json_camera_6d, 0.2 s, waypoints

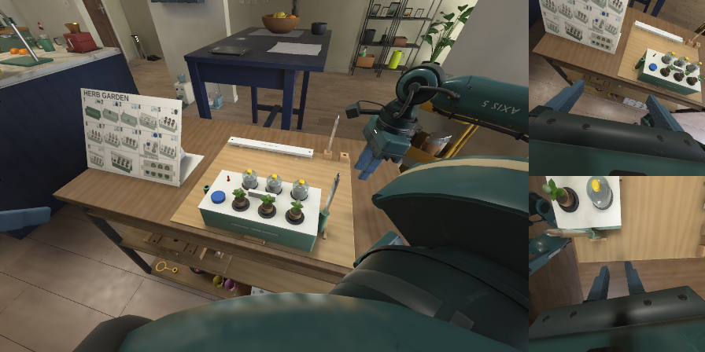R 243 -15 493, -15 71 69, 10 -68 73, 28. L -352 45 261, 13 3 99, 99 11 -13, 110. Base. Head -35 44. Camera 532, 0 -72 -69
{"right": {"position": [0.243, -0.015, 0.493], "rotation": [-0.983, -0.183, -0.029, 0.105, -0.678, 0.727], "gripper": 0.028}, "left": {"position": [-0.352, 0.045, 0.261], "rotation": [0.116, -0.993, 0.014, 0.985, 0.113, -0.130], "gripper": 0.110}, "base": [0.000, 0.000, 0.000], "head": [-0.613, 0.760]}

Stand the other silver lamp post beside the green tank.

{"right": {"position": [0.283, -0.051, 0.521], "rotation": [-0.932, -0.317, 0.176, 0.347, -0.640, 0.685], "gripper": 0.028}, "left": {"position": [-0.352, 0.045, 0.261], "rotation": [0.116, -0.993, 0.014, 0.985, 0.113, -0.130], "gripper": 0.110}, "base": [0.000, 0.000, 0.000], "head": [-0.612, 0.760]}
